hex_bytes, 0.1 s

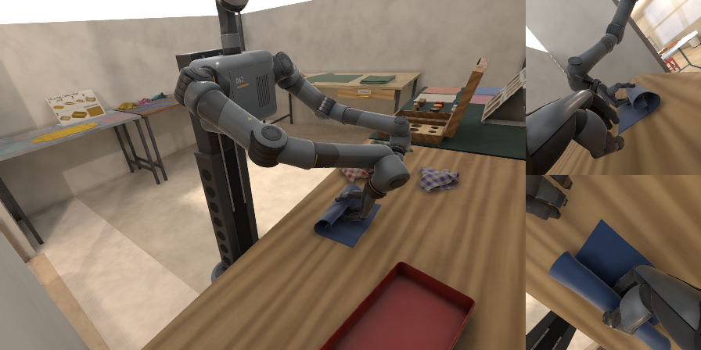R 210 538 736, -76 34 56, 28 94 -20, 15, tips 17 27 123, 24 58 125, 6 59 125, -13 57 121. L 376 531 834, -31 85 -43, 49 53 69, 22, tips 17 -28 124, 25 -66 124, 6 -66 125, -14 -67 121. Base. Camera 1379, -5 47 88, 99 11 0

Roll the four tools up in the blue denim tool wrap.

8007F4815873801809FF0800800800800800800800800800800800800800800800800800800C46800800800800800800800800800800800800800800800
